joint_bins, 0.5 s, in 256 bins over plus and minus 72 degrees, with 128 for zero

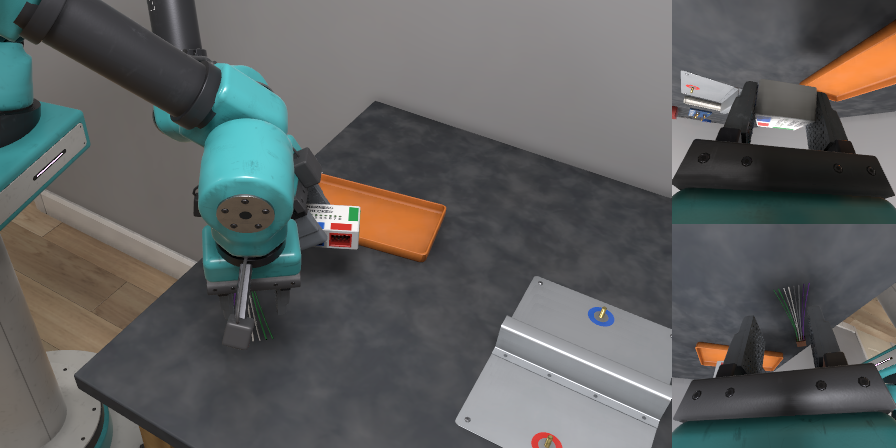R joints -11 43 94 -13 51 -96, 649 -152 119, -8 15 -98, -89 -46 0, 46. L joints -24 47 114 -91 35 117, 661 2 109, 49 13 -86, -26 97 0, 50. Camera 888 -631 689, -22 72 -66, 95 32 3

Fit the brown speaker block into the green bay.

113 132 145 126 109 147 125 154 108 147 85 103 114 109
